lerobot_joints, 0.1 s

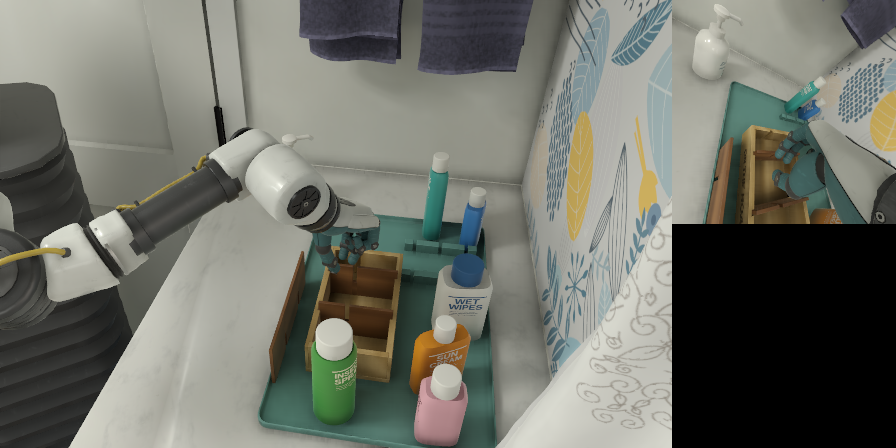R joints 7 54 102 63 -66 -17, 471 -436 111, 4 -4 -100, 91 42 2, 15, tips 15 32 124, 23 62 125, 6 62 126, -10 40 66, -22 39 59. Torso joints 455. Base. Camera 188 -989 674, 35 70 -62, 90 -44 1
{"j1.pos": 6.9, "j2.pos": 53.9, "j3.pos": 102.2, "j4.pos": 62.9, "j5.pos": -66.2, "j6.pos": -16.5, "grip.pos": 16, "thumb_x.pos": 14.8, "thumb_y.pos": 31.7, "thumb_z.pos": 123.8, "index_x.pos": 23.4, "index_y.pos": 61.8, "index_z.pos": 125.3, "middle_x.pos": 5.9, "middle_y.pos": 62.3, "middle_z.pos": 125.6, "ring_x.pos": -10.0, "ring_y.pos": 40.4, "ring_z.pos": 65.5, "little_x.pos": -21.7, "little_y.pos": 39.4, "little_z.pos": 59.2, "t1.pos": 455.3, "forward.pos": 0.0, "left.pos": 0.0, "turn_left.pos": 0.0}

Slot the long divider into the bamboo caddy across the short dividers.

{"j1.pos": -1.2, "j2.pos": 57.8, "j3.pos": 109.1, "j4.pos": 53.6, "j5.pos": -60.9, "j6.pos": 1.7, "grip.pos": 16, "thumb_x.pos": 14.8, "thumb_y.pos": 32.2, "thumb_z.pos": 123.9, "index_x.pos": 23.4, "index_y.pos": 61.6, "index_z.pos": 125.3, "middle_x.pos": 5.9, "middle_y.pos": 62.2, "middle_z.pos": 125.6, "ring_x.pos": -10.1, "ring_y.pos": 40.3, "ring_z.pos": 65.8, "little_x.pos": -21.5, "little_y.pos": 39.2, "little_z.pos": 59.3, "t1.pos": 455.3, "forward.pos": 0.1, "left.pos": 0.0, "turn_left.pos": 0.0}
